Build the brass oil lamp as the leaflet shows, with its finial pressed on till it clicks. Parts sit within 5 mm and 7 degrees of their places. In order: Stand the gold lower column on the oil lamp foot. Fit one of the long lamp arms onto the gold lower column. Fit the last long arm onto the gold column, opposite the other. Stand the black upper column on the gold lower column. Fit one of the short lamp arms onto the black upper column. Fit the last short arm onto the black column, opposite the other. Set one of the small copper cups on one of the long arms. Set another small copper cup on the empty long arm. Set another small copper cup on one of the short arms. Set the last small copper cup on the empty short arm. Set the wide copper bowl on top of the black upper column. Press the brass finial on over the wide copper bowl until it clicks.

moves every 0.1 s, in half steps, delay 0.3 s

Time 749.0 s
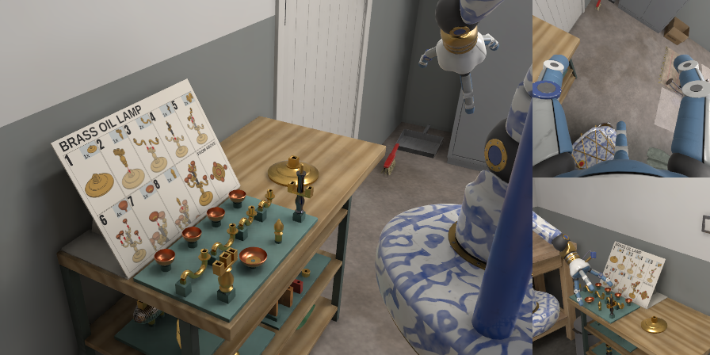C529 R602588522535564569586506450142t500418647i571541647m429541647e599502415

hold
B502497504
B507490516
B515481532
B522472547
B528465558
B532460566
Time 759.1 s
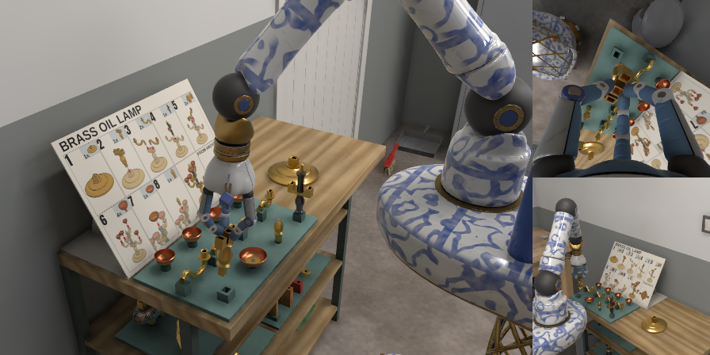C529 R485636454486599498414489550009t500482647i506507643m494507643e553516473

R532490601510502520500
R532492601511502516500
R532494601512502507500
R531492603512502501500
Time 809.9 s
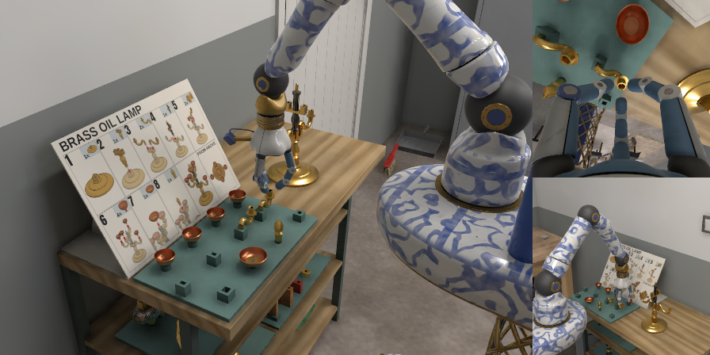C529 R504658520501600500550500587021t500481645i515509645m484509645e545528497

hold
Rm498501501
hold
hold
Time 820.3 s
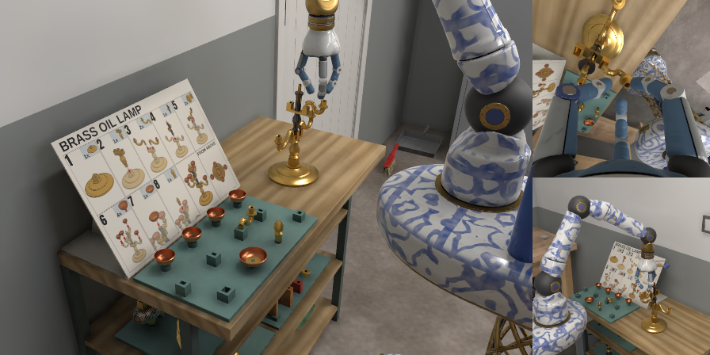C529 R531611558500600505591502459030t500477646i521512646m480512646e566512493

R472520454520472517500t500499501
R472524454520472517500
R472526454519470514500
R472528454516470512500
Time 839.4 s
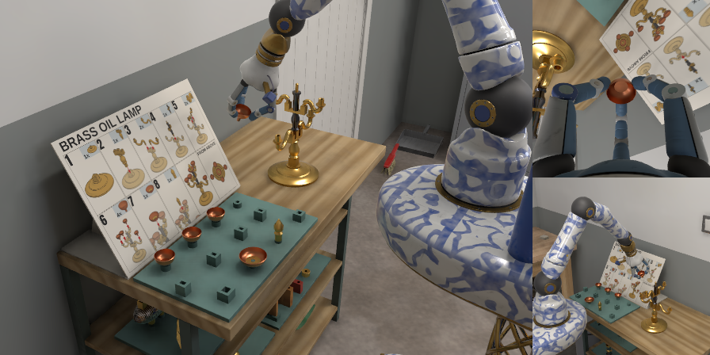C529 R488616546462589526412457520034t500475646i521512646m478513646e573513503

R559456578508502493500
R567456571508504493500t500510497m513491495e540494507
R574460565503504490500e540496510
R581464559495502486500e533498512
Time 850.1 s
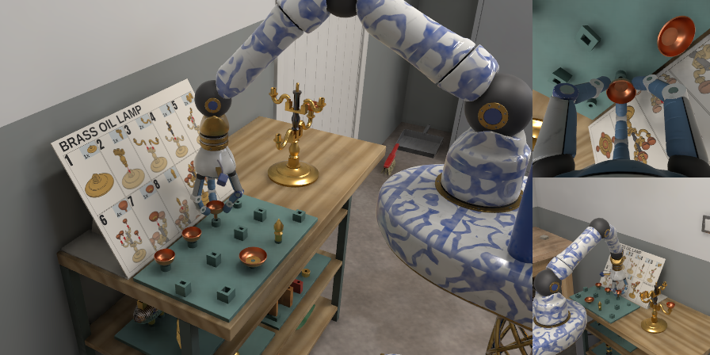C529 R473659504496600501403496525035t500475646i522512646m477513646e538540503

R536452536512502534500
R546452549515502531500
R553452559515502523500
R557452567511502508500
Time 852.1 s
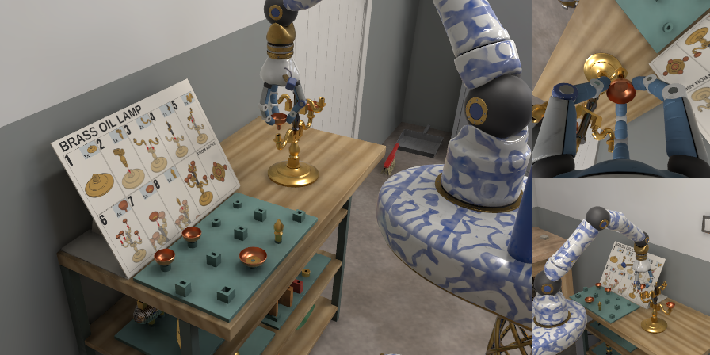C529 R508625547501600501403500526035t500475646i521512646m477513646e572522518

R500504500504502501500
R500506500506502502500
R498508499
R500508500503500502500
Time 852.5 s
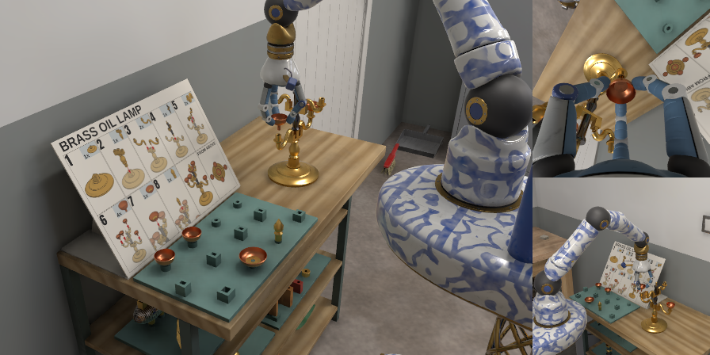C529 R508626547500600502404500526035t500475646i521512646m477513646e572522517

R500508500503502502500
R500508500
R502510501
R500510500
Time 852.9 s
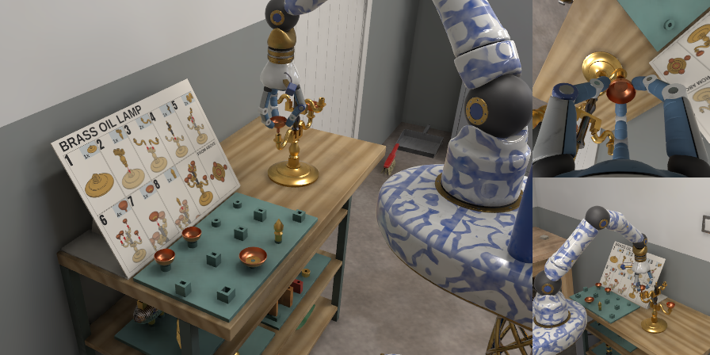C529 R508628547499600505404497527035t500475646i521512646m477513646e572521517

R500510500
R500510500i494495498
R500508500
R500506500
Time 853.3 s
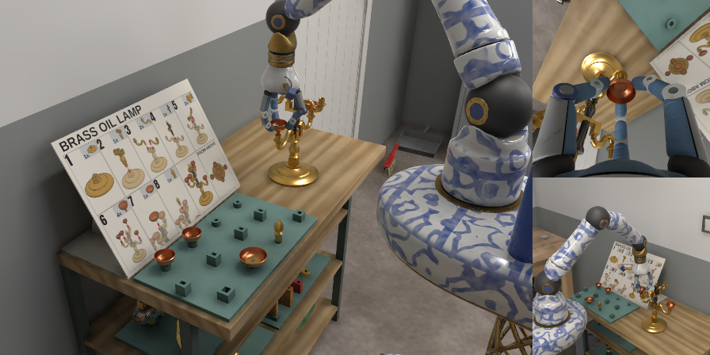C529 R508630547499600505404497527035t500475646i521512646m477513646e571522517

R500506500
R500506500
R500506500
R500506500
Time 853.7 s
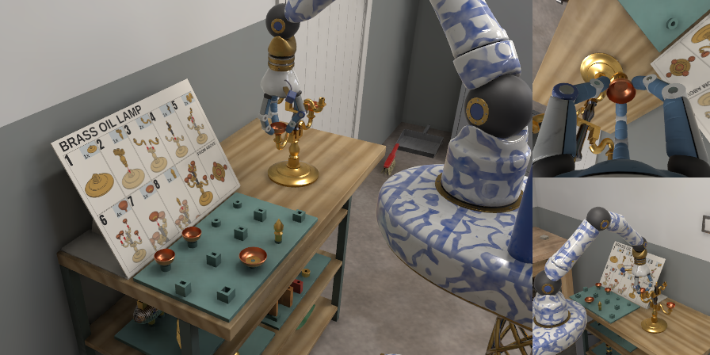C529 R508632548499600505404497527035t500475646i522512646m477513646e570523518

hold
Rt500507497i492495496m508493496
Rt500508497i490495496m509493496
Rt500510496i489494495m510492495
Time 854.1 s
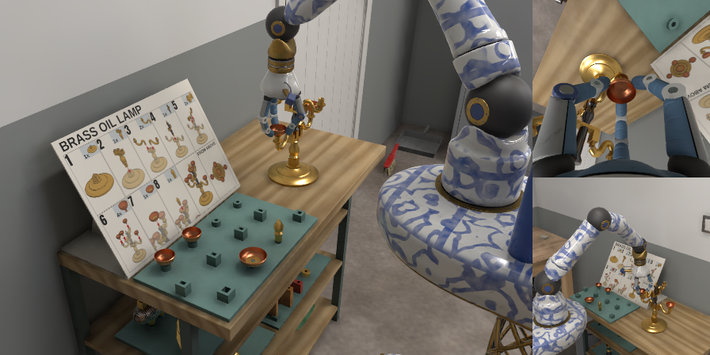C529 R508633547499600505404497527035t500475646i522512646m478513646e570523518

Rt500509497i490495496m509493496
Rt500504499i496498499m504497499
Rt500499500i501500500m499500500
Rt500499500m499501500
Rt500498500i502501500m498501500
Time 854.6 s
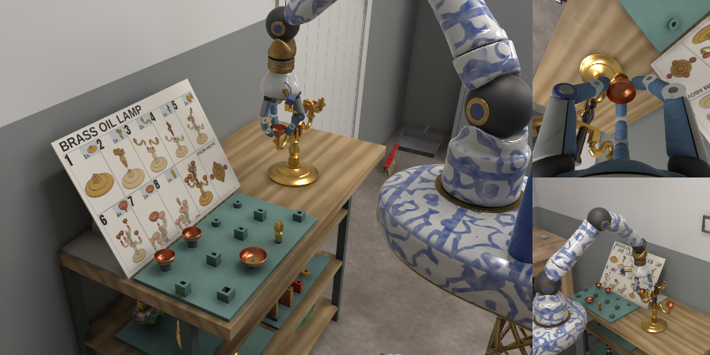C529 R508633547499600505404497527035t500475646i522512646m478513646e570523518

Rt500498500i502501500m498501500
Rt500495500i504503500m496502500
R501490498t500494500i506504500m495503500
R501478498t500495500
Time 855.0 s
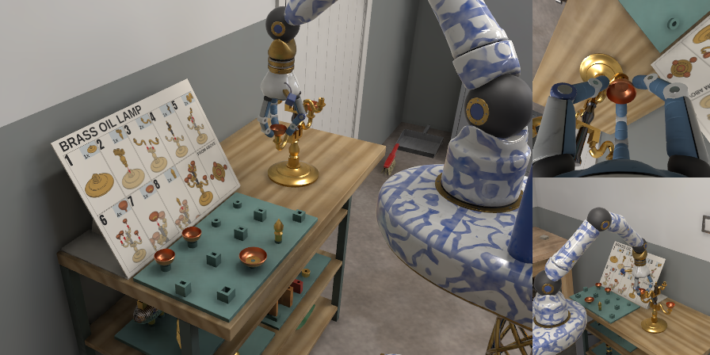C529 R508633548499600505404497527040t500472646i524513646m476514646e570523518

R498466493505500506500t500497500i503503500m497502500
R494458488509500512500
R483464470511500518500t500499500
R468480452512498524500
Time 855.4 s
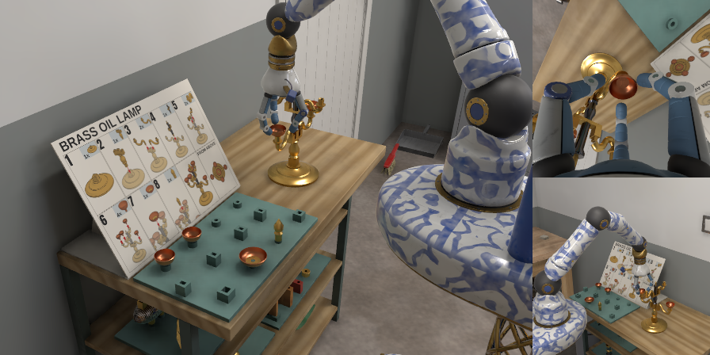C529 R508629547497600507404495527052t500466646i530516646m471517646e572520516

R457502436513498529500
R450520426513498532500
R447530421507498530500
R443534418503496527500
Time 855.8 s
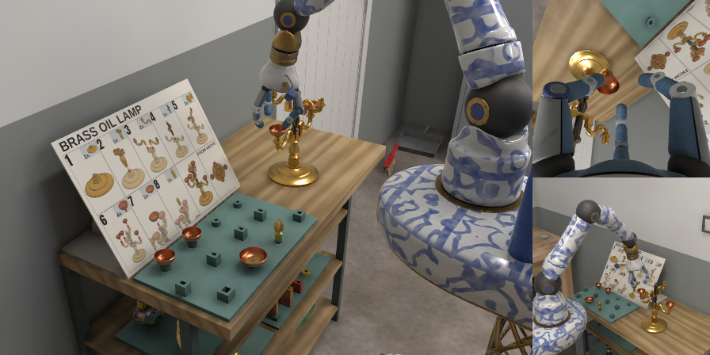C529 R501625538480597516406477526053t500465646i530518646m470517646e574514506

R442536420497496520500
R441536419493496512500
R442538420492496507500
R441538422492496504500
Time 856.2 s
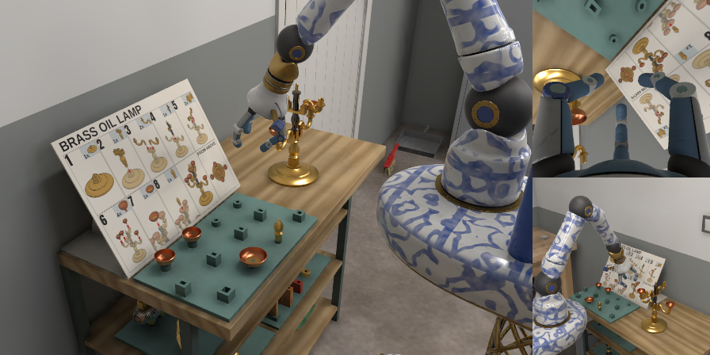C529 R489632521461591518412458523053t500465646i530518646m470517646e565513496

R441536422491498496500
R440536423488498486500
R443538428488498476500e445558531
R449540435488498469500e439570532
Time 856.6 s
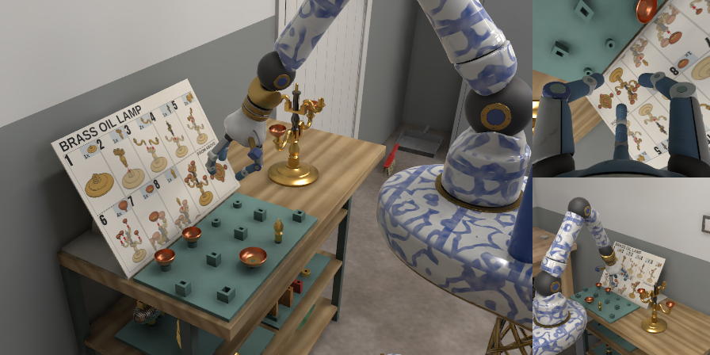C529 R476640503460591511412458524053t500465646i530518646m470517646e552519490

R456542448489500467500e435578521
R465544457491500468500e437580508
R477544471494498471500e446576502
R486540482496498475500
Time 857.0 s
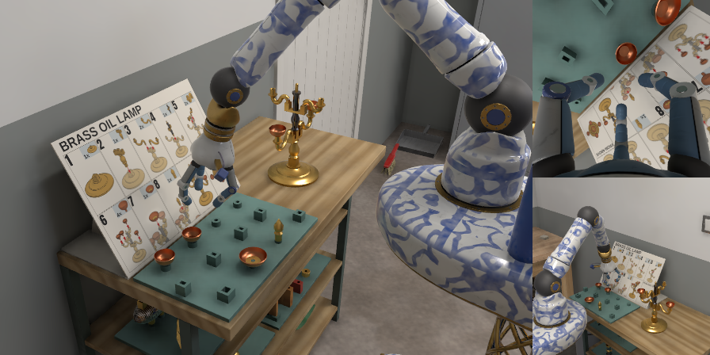C529 R466649489480598503405480526053t500465646i530518646m470517646e539534495

R493530492497500483500
R497520498499500492500
R500508500500500497500
hold
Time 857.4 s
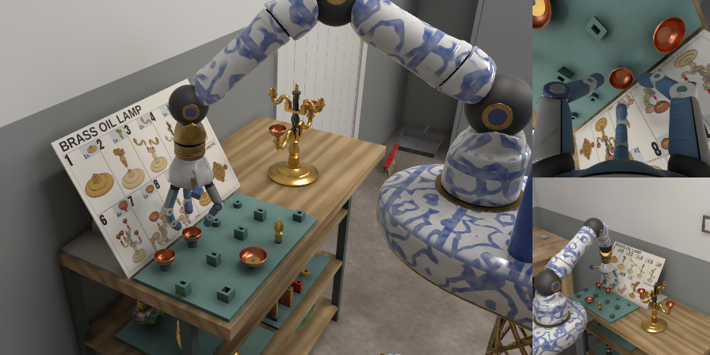C529 R463657484499600500403499525053t500465646i530518646m470517646e529548495

hold
R499500502
Rt500501500i499499500
R500504500t500502500i498499500m501499500
R500510500t500505499i494496499m506496499
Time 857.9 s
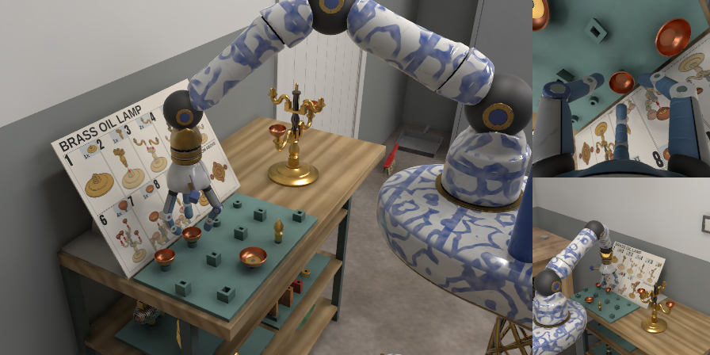C529 R462659484501600500403501525053t500465646i530518646m470517646e529550495

R499520502t500502500i499499500m501499500
R499526502t500504499i496498499m504498499
R500524500t500499501i502501501m498501501
R500516500
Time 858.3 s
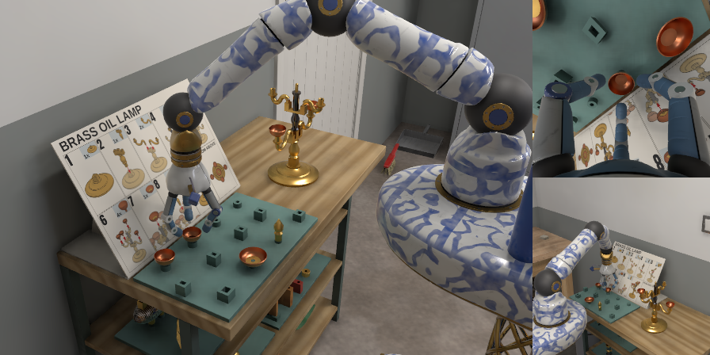C529 R462661484501600500403501525046t500469646i527515646m473515646e528551495

Ri502501501m498501501
Rt500499500
hold
hold
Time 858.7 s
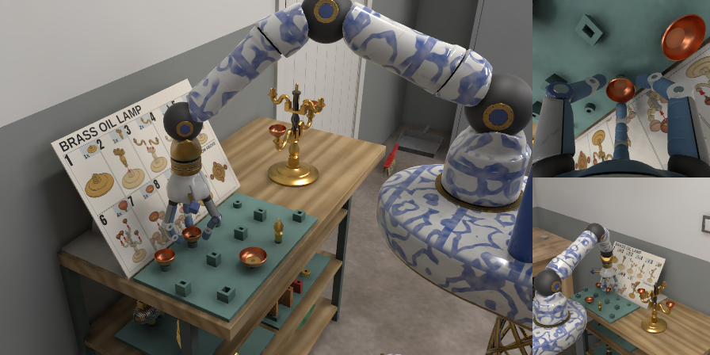C529 R462665484501600500403501525049t500468647i528516647m472516646e527554495

Rt500505500i496498500m504498500
Rt500511500i491495500m508495500
Rt500512500i490494500m510494500
Rt500503499i495497499m504497499
Rt500505496i492495495m507496496
Rt500510494i487492492m512493493
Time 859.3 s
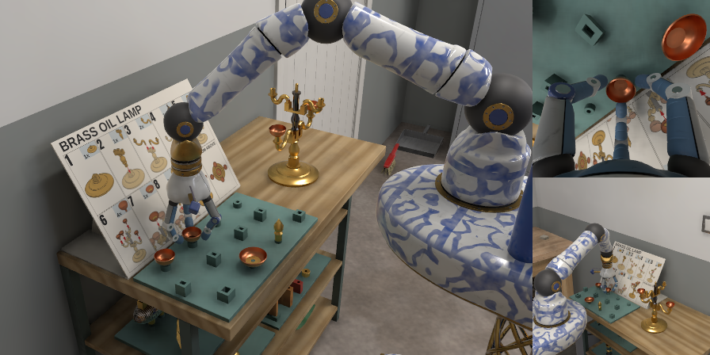C529 R462665484501600500403501525038t500474647i523513647m477514647e527553495

R500496500i488493494
R500486500m511494495
R503472502500500503500t500509497
R506456505501500508500t500506498i493496497m507496497
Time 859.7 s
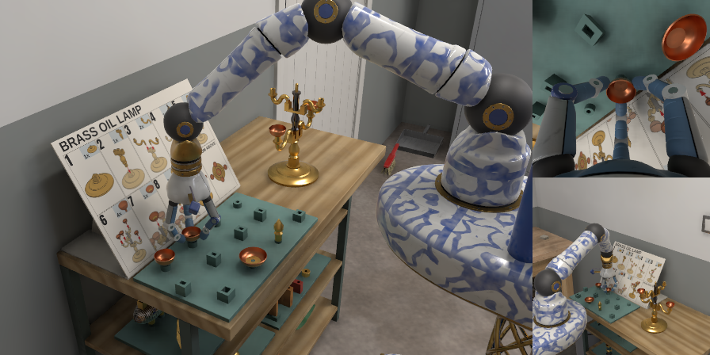C529 R462665484501600500403501525034t500474646i521512646m478512646e527553495

R515442513503500517500m507495497
R530434527504500528500t500507498i492495497m508495497
R546432542506500532500t500506498i493496497m507495497
R558434553509500532500
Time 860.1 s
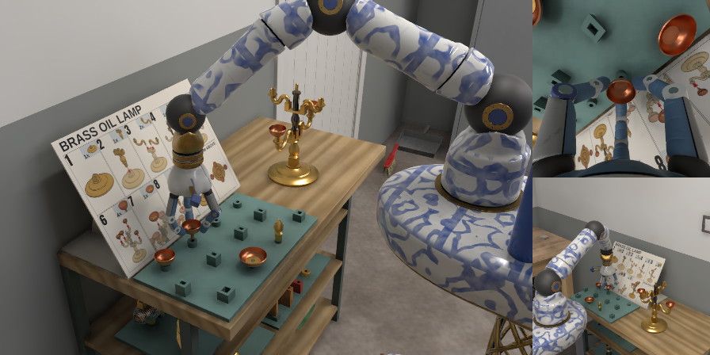C529 R463658485496600501403496525035t500474646i522512646m478513646e532544495

R562440561510500530500
R567446564511502526500
R569450565511502518500
R567452564510502510500
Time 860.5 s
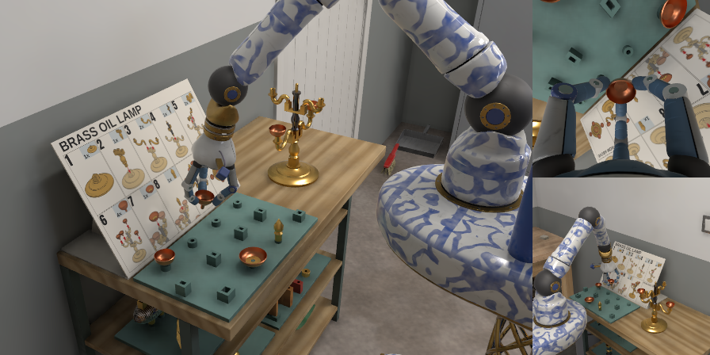C529 R472643495472596506407472524035t500474646i522512646m478513646e549523495

R566452566509502502500t500507498i492494497m508495497
R565452567508502496500t500508497i491494496m510494496
R565452567508502493500t500510496i489493495m511493495
R564452565508502493500
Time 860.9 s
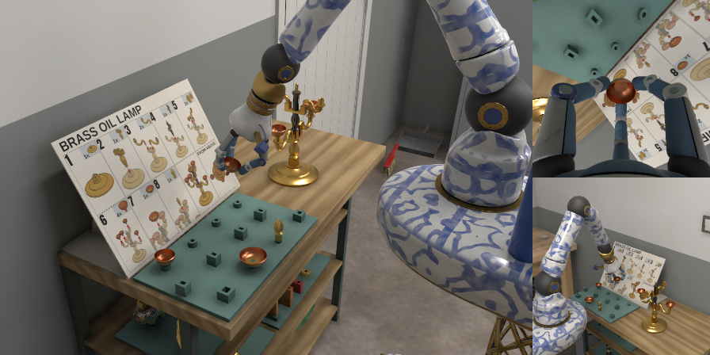C529 R488631511461591514412459523035t500474646i522512646m478512646e565512493

R566452566506502492500
R566452566504502491500t500509497
R565452567504502488500
R565452567500502483500
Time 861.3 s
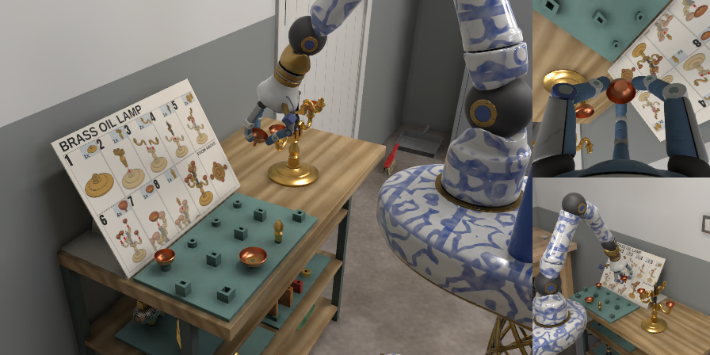C529 R501622524464591519411461522034t500474646i522512645m478512645e580507494

R563452569494502478500e533498509
R562452571488502476500
R562456571485502477500
R562464568484500478500
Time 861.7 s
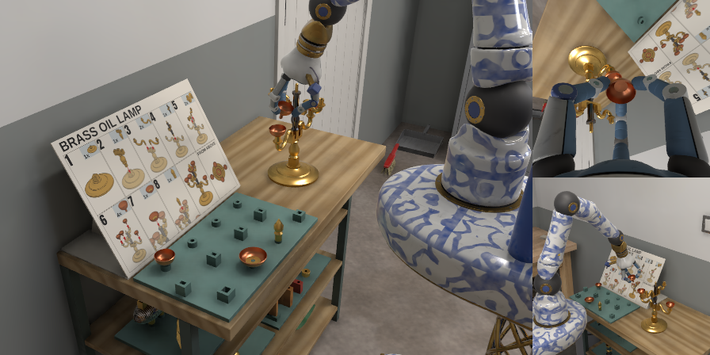C529 R515611539474594520407470522034t500474646i522512645m478512645e590505494

R555480563484500481500
R545500550486500485500
R531516535488500489500
R516520519493500492500t500508497i492494497m508493496
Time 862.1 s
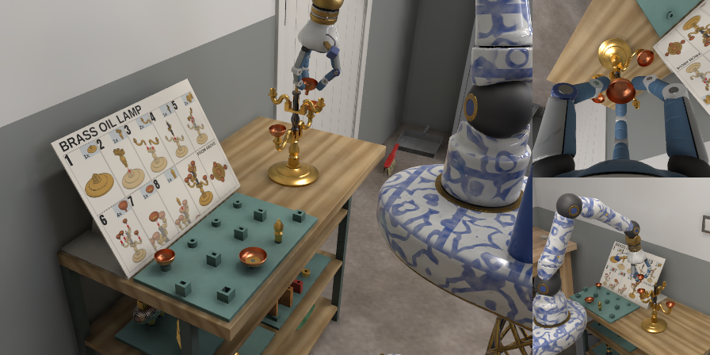C529 R530603555491599508404489525034t500474646i522512645m478512645e592507501

R505518506495502496500t500506498i494496498m506495498
R500510500
hold
hold
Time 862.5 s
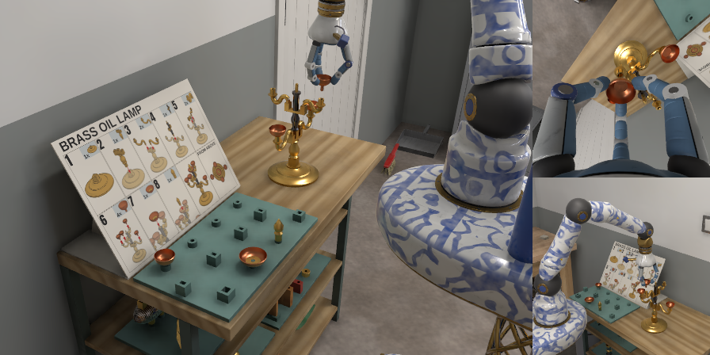C529 R534606559497600501403496526035t500474646i522512646m478512645e592511508

hold
R500502500503500500500
R500504500504500501500
R500506500506500502500
R500508500
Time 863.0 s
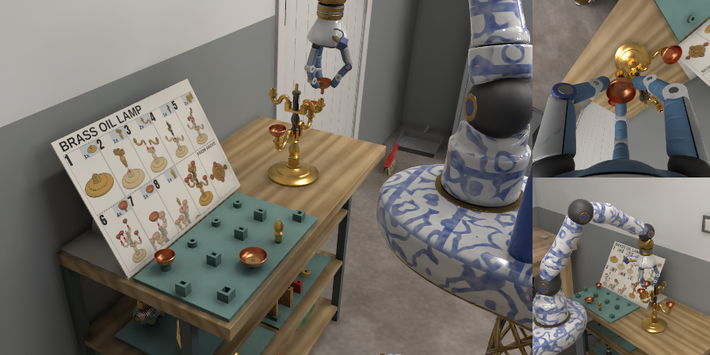C529 R534607559497600501404496526035t500474646i522512646m478512646e591511508

R500508500503502502500
R500508500
R500506500502500501500
R500508500
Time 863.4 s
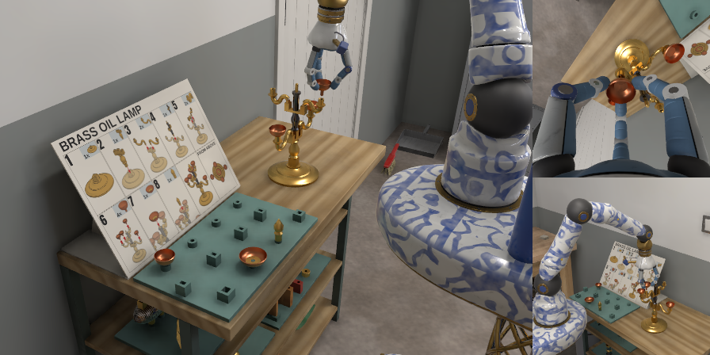C529 R534609559495600505404494527035t500474646i522512646m478512646e591510507

R500510500
R498512499
R498510499
R500508500
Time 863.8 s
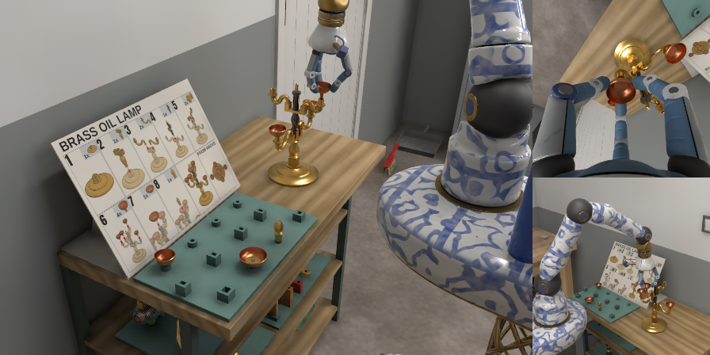C529 R534610560495600506404493527035t500474646i522512646m478512646e591510508

R502506501
R500506500
R500506500
R500506500
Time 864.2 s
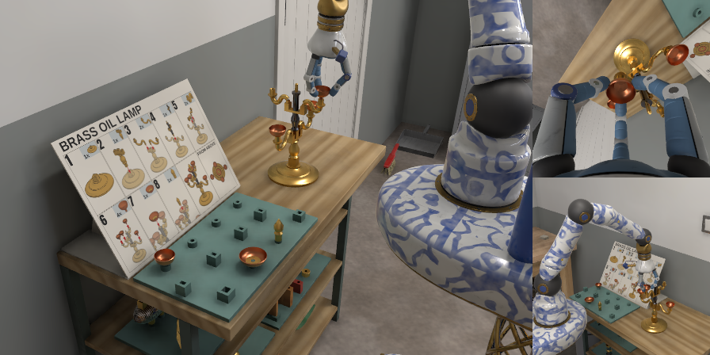C529 R534612559495600506404494527035t500474646i522512646m478512646e591511509

Ri494495498m507494497
hold
hold
Rt500504499i497497499m504497499
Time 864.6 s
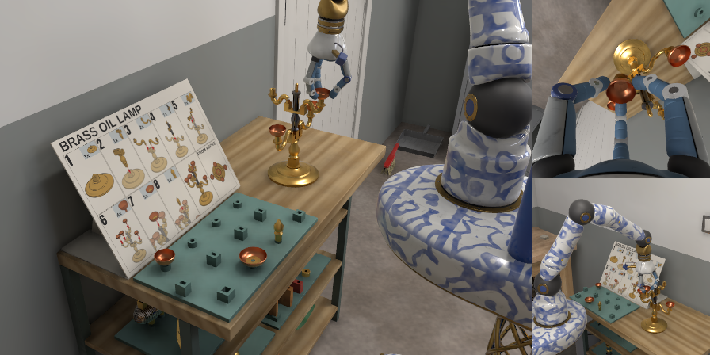C529 R534614559495600506404494527035t500474646i522512646m478512646e591511509

R500502500500502500500t500501500i499500500m501500500
Rt500499500i501501500m499501500
Rt500499500i501501500m499501500
Rt500498500i502501500m498501500
R500498500t500498500i503502500m498501500
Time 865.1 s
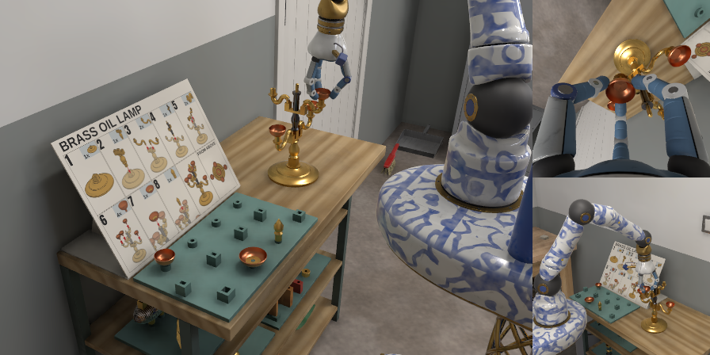C529 R534614559495600506404494527037t500473646i523512646m477513646e591511509

R500486500t500494500i506504500m494503500
R500474497m495503500
R494466491503500502500t500496500i504503500m496503500
R484464478508500506500m498502500
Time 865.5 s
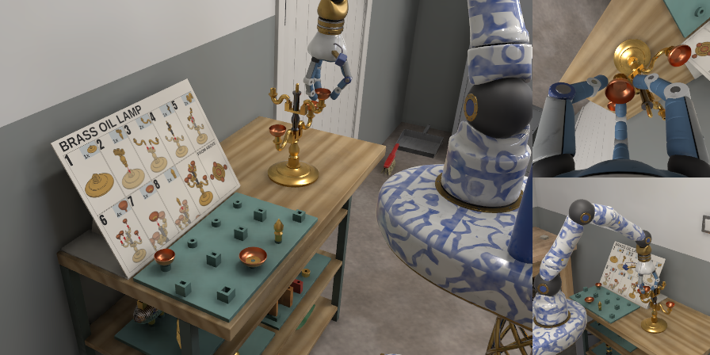C529 R534612559495600506404494527046t500468647i527515646m473515646e591511509

R465476457513498509500
R447496436513498512500
R437514427513500517500
R434526424510500520500
